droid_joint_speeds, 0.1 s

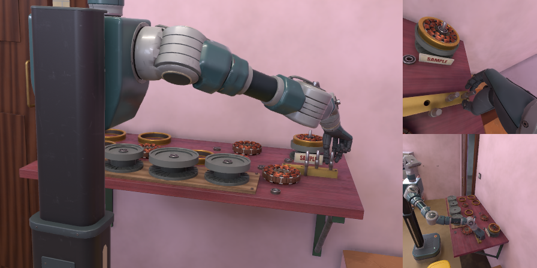R joints 59 51 -59 50 51 -50 36, 672 -517 62, 0 0 -100, 85 -53 0, 27, tips 15 26 125, 24 68 126, 7 68 125, -10 40 66, -21 39 60. Torso joints 736. Base. Camera -814 -447 478, 94 24 -24, 26 -96 4

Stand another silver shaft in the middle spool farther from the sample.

[-0.05, -0.01, 0.01, -0.03, 0.00, 0.06, 0.00, 0.85, 0.000, 0.060, 0.000, 0.000, -0.020, 0.000, 0.000, -0.050, 0.000, 0.000, 0.000, 0.000, 0.000, 0.000, 0.000, 0.000, 0.000, 0.000, 0.00]
